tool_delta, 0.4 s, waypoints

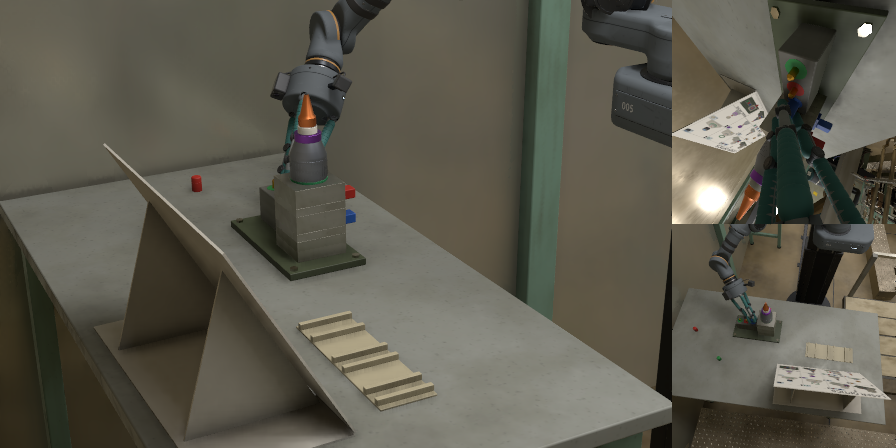R -86 618 1704, -24 67 -71, 21 74 63, 23. Camera 719, -1 38 93, 100 2 0

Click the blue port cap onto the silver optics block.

R500507506500500500477
